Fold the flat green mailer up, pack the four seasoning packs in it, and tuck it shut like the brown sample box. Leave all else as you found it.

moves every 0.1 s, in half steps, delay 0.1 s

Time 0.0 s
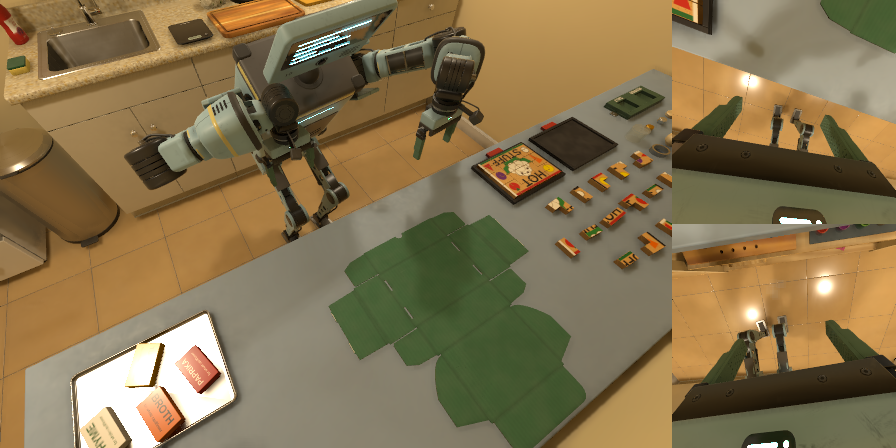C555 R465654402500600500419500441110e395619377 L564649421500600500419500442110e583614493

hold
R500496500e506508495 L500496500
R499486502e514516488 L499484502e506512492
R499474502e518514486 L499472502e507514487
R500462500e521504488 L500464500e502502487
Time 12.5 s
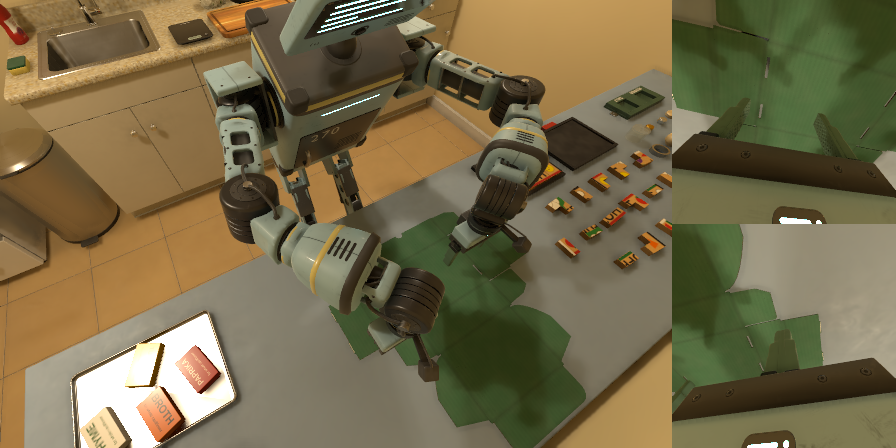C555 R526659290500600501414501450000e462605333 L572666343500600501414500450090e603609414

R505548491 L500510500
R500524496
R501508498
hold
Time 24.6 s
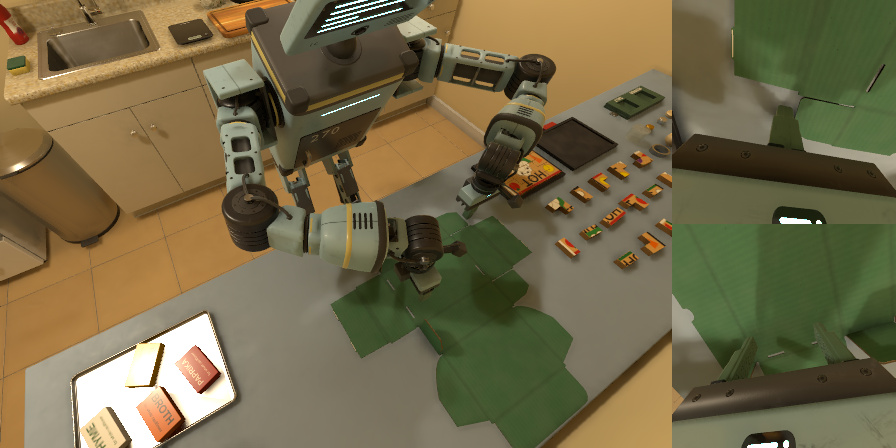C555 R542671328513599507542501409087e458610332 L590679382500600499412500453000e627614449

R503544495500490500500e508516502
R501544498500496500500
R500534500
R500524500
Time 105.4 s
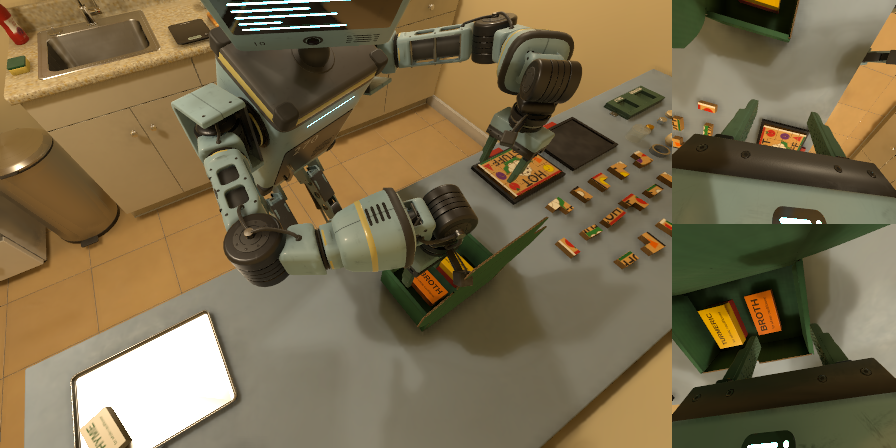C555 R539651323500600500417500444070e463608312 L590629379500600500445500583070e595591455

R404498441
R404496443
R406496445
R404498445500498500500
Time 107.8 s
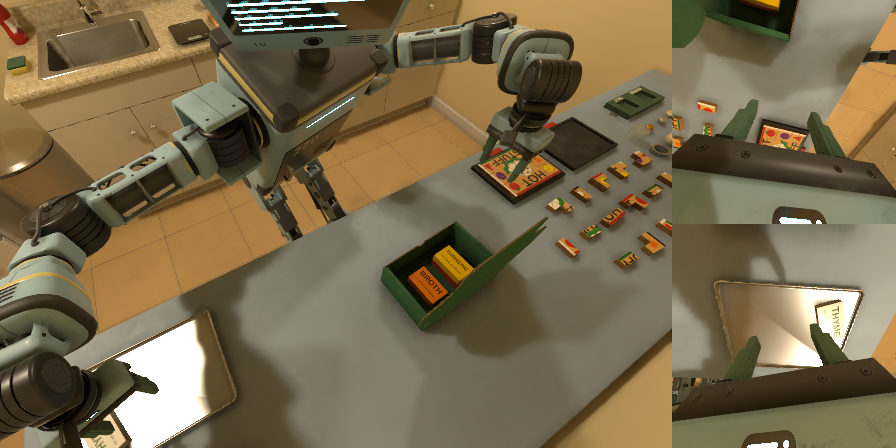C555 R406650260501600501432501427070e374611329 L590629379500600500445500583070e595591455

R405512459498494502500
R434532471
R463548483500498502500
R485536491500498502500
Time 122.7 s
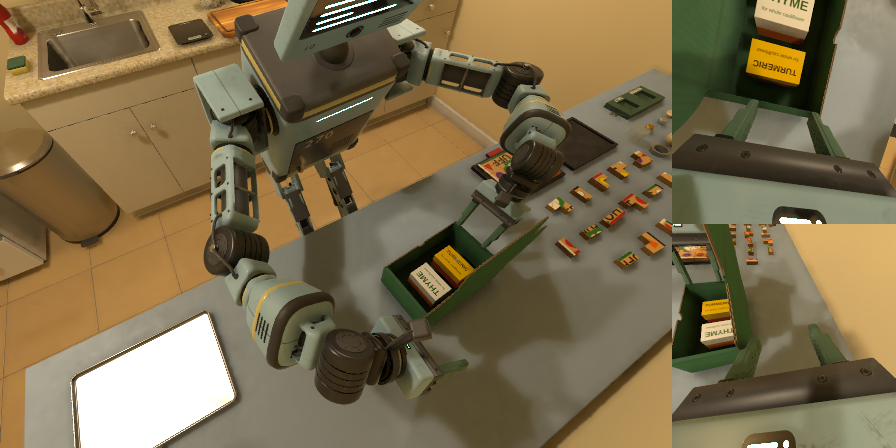C555 R545637284583551524542473413067e447629324 L579660354464590475444500583070e617615442

R481510543513492506500e467510499
R481512550519488511500
R489512553523486513500
R498514557526484515500
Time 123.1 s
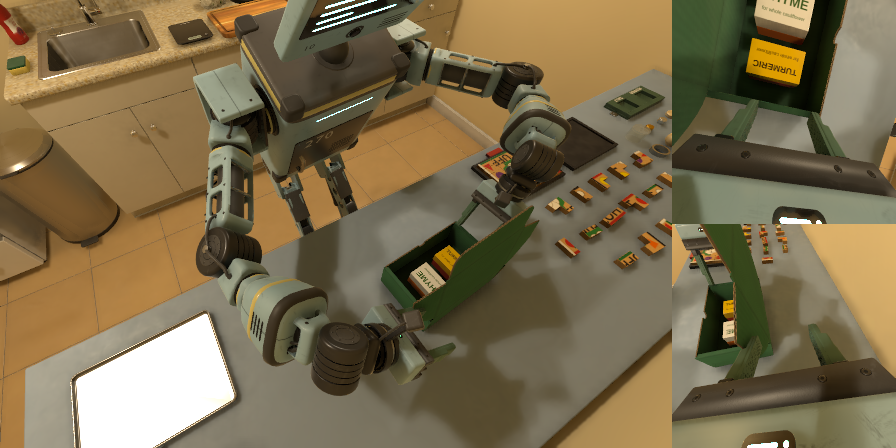C555 R541638292578553534548484414067e443630324 L579660354464590475445500583070e617616442

R510514560526484515500
R523506556515490510500
R532502550507496504495
R536500543
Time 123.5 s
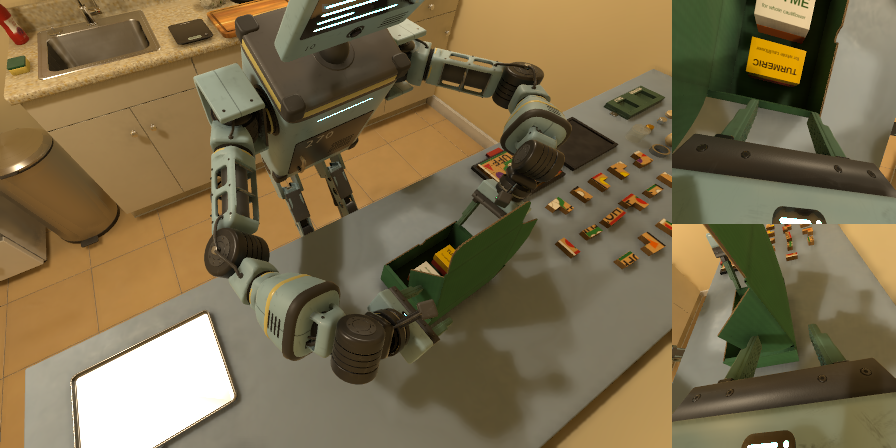C555 R543640304570553548557499418066e447631324 L580660354464590476445501584070e617615442

R542502535500500500489
R543500522500500500500
R537498510502500501482
R526498501
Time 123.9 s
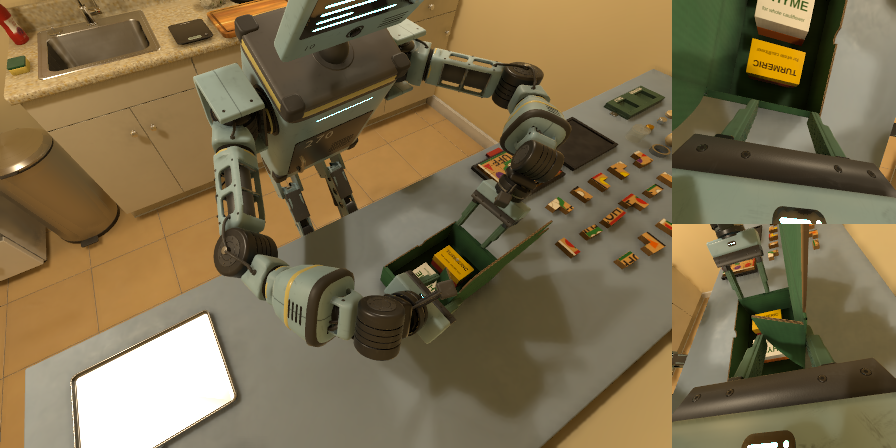C555 R551640311570553548557500418044e451633325 L579660354463590475445500584070e617616442

R518498495
hold
hold
hold
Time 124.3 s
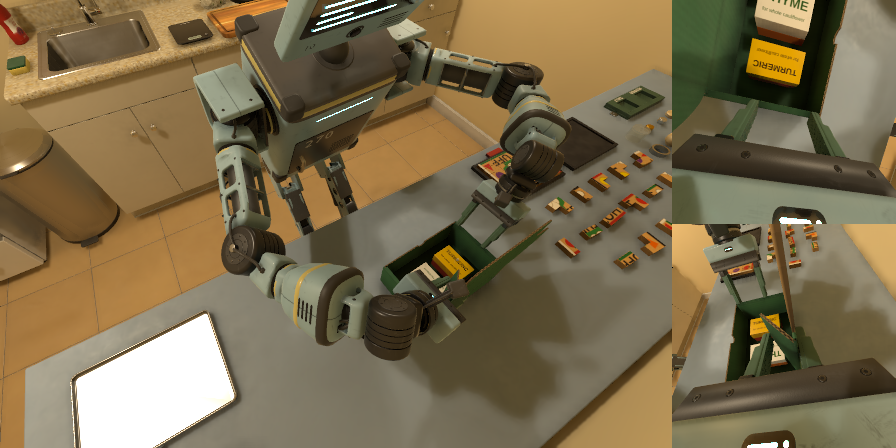C555 R554639311569553548557501418032e455631326 L579660354463590475445500583070e617616442

R501502498500500500490
R501502498500500500490
R502502497500500500490
R502502497500500500490
R501502498500500500490
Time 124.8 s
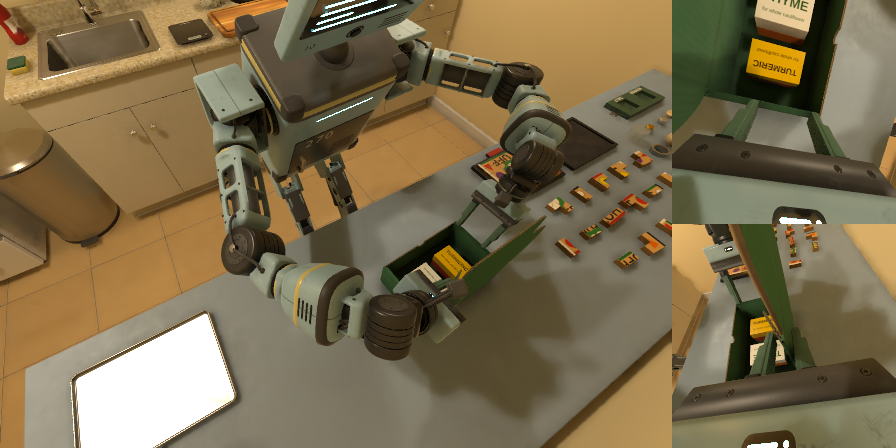C555 R554639311569553548557500418022e455631326 L579660354463590475445500583070e617616442

R501502498500500500495
R501502498
hold
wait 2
R472496496502502501531e467498492
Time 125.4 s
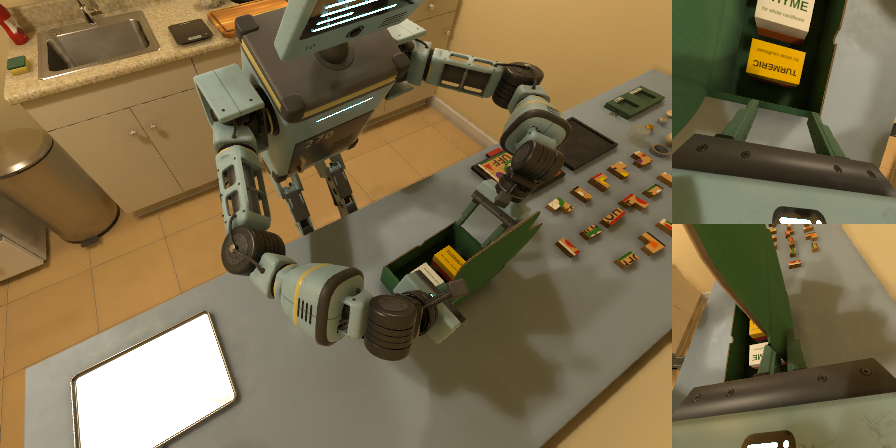C555 R554639310570553548557500418009e455631326 L579660354463590475445500584070e617616442

R442488490502504501540
R419486474499502502540
R415492469496500507527 L502522501
R438512492492500516500 L515494510501500498500
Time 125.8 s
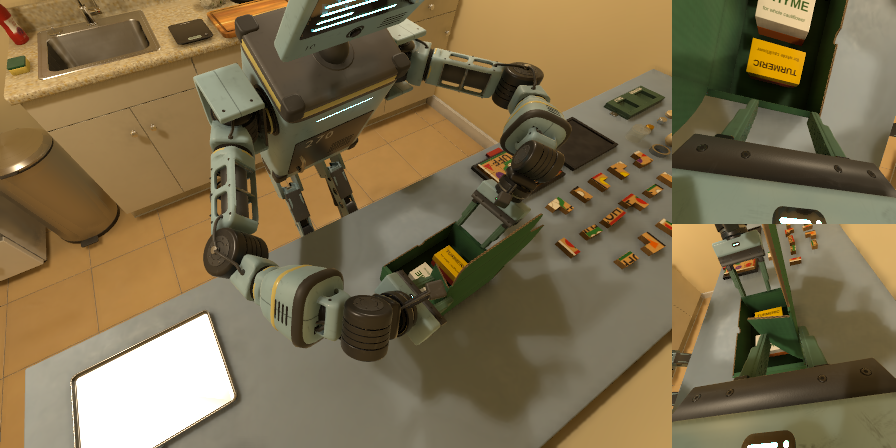C555 R543637308570554547556500417048e445632324 L579660354463590476445500584070e617616442

R465532520485500526503 L534462518498502503500
R483540537480498530500 L557436523487502516500e518486548
R485536540480498530500 L573434527482498524500e521496562
R486538539480500530500 L583442517479494527500e517506554
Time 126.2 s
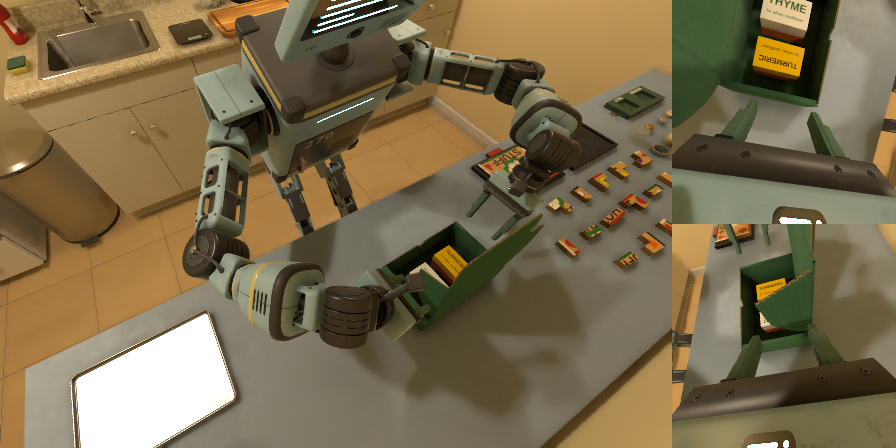C555 R533643310560569540556500417063e437630323 L586653357458587473446500584070e620614448

R486542539480500530504 L582452500478488526500
R488546540482500531500e504486498 L579462476477480520500
R492548538483500529500e511488498 L572470457476478515496
R498550525489498517500e509504501 L561480437473486508500
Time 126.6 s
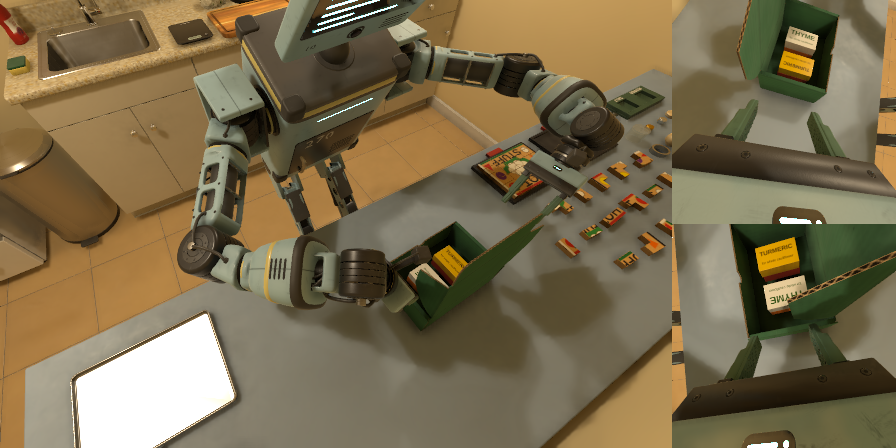C555 R530652319542586528555500417067e436627323 L604641357447572455438503579070e622616457

R504548512 L551486424470494502500
R503542502499500502500 L540490416471500497500
R500532500500500500503 L530494416472504496500
R497530501 L505496424476506496500
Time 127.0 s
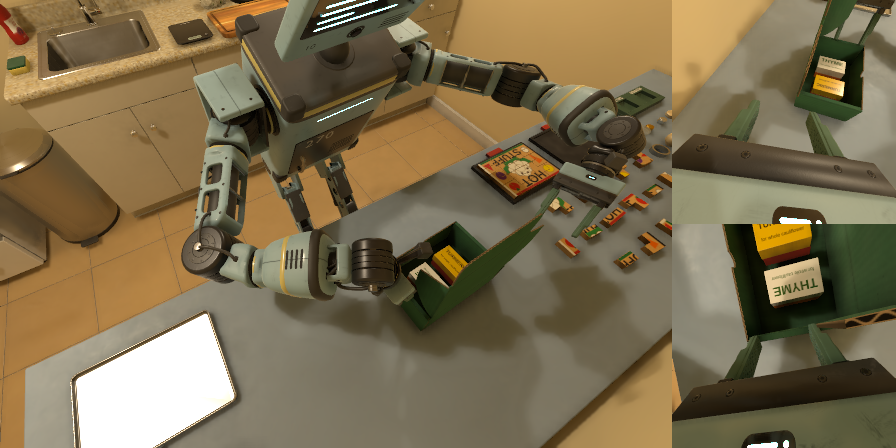C555 R531660323536591523556499417067e437629323 L616637342447558438434517573066e619619447

L478500432485504497500
L458500448e484498470
L452502463498500499500e492498487
L469500482
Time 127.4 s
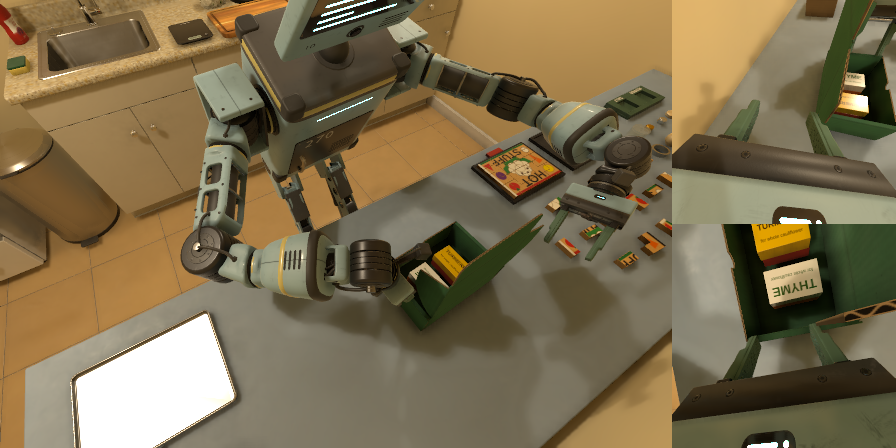C555 R531660322537590524556499417069e437630323 L612636328446551433436527572066e614620435

L490502493
hold
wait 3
L502502497
L503502495
